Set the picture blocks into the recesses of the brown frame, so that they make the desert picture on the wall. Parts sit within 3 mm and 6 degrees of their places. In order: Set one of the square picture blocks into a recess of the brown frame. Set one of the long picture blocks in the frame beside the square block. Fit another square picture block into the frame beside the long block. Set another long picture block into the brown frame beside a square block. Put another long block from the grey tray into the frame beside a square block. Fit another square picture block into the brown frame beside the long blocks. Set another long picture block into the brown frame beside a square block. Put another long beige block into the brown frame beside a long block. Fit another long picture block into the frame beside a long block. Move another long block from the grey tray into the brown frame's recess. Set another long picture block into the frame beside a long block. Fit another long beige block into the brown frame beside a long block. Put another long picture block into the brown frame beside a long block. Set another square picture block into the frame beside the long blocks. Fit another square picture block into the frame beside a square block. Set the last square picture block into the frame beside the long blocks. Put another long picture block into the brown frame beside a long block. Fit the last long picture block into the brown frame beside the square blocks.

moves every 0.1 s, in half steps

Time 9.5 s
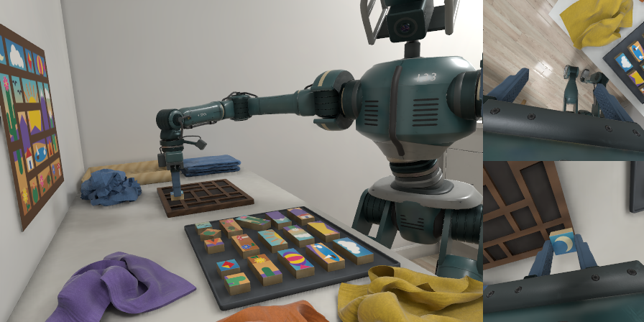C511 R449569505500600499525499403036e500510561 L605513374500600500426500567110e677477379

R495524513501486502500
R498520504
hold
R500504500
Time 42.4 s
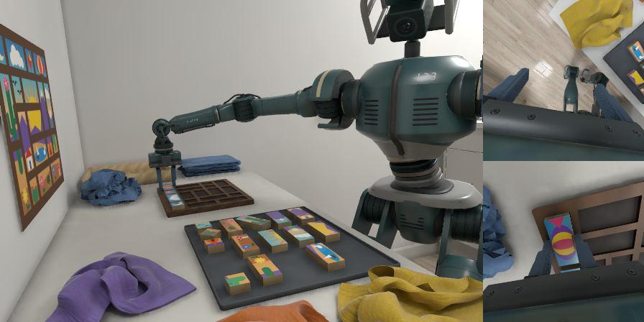C511 R430578560500600500595500532036e504511568 L605513373500600500426500567110e677476379

hold
hold
R502500499500500500510
R502500499500500500503
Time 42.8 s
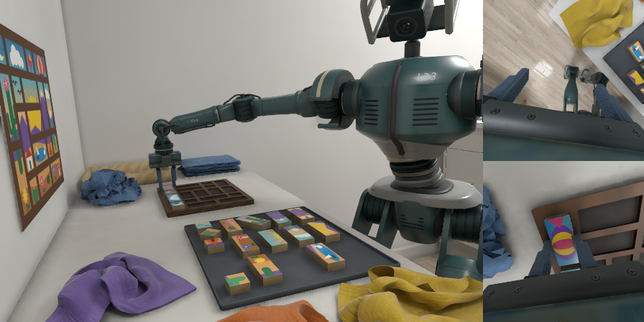C511 R430578560500600500595500532036e504511568 L605513373500600500426500567110e677476379

R500498500
R498486501
R502470499
R507462493
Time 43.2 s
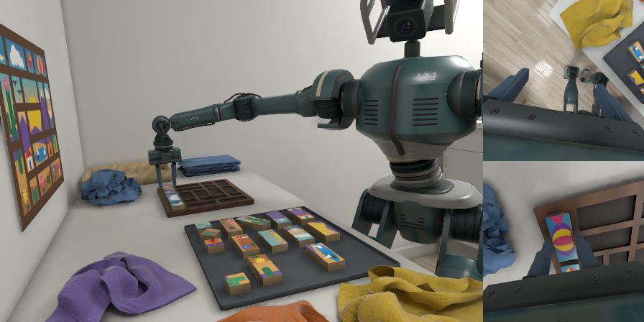C511 R430575560500600500595500532039e505511568 L605513373500600500426500567110e677476379

R515464480500498500508
R530472459500492500500
R546482443500490500500
R559490427499488498500
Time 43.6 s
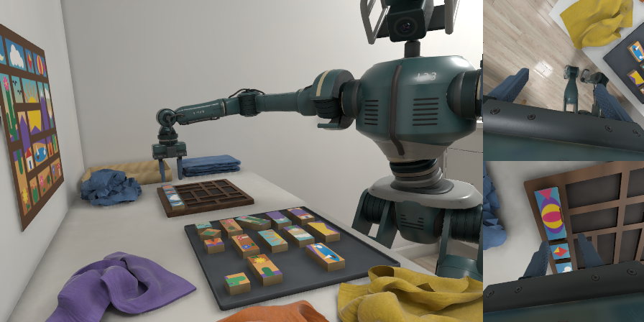C511 R438569551499600501593501537047e509507574 L605513373500600500426500567110e677476379

R565498415499486498500
R569502410500484500500
R569500410500484500500
R569500410499484498500
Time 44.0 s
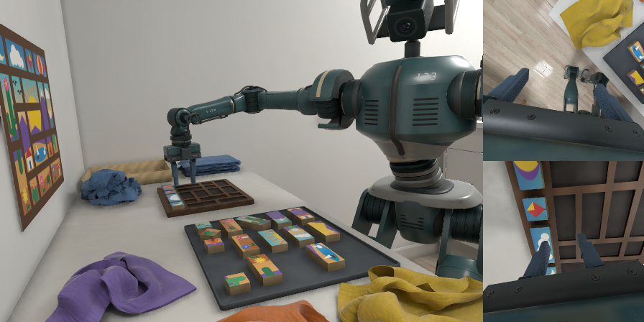C511 R450568534499600501589501546047e512505577 L605513373500600500426500567110e677476379

R571500409499484498500
R569502410499484498500
R568500413499486498500
R569500410499486498500
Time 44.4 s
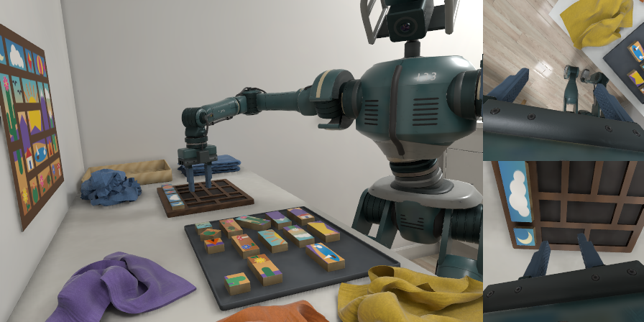C511 R467568513499600500583500557047e510506575 L605513373500600500426500567110e677476379

R569500410500484500500
R569500410500484500500
R568500413500484500500
R568500413499484498500e466524448
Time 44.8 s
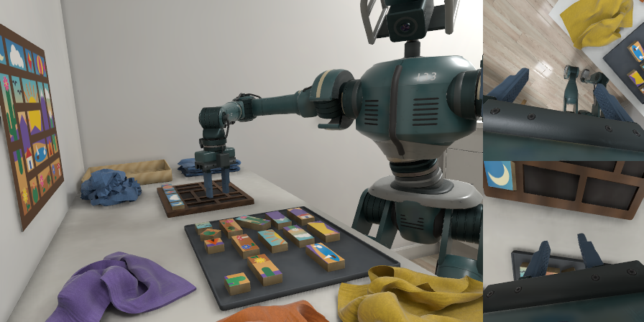C511 R482568494499600501575500566047e504511567 L605513373500600500426500567110e677476379

R569502410499484498500e465522439
R569506410500486500500
R567512414500486500500
R560518421500486500500
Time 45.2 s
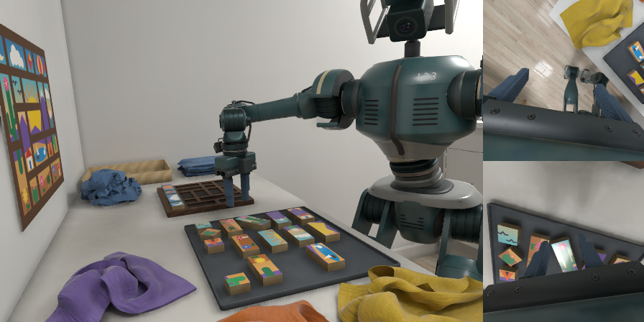C511 R496570475499600500568501574047e496517552 L605513373500600500426500567110e677476379

R552522432500488500500
R537522452499492498500
R522518472499494498500
R511512488
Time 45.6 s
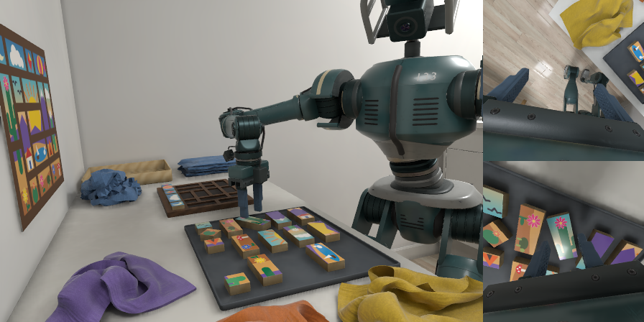C511 R503574466499600500564500577047e494522541 L605513373500600500426500567110e677476379

hold
hold
hold
R500508500
R500518500
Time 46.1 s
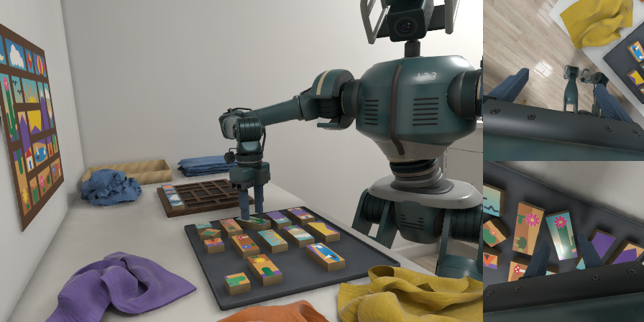C511 R503576466499600500563500577047e494523540 L605513373500600500426500567110e677476379

R500522500
R500520500498500501485
R500514500
R500506500500500500500
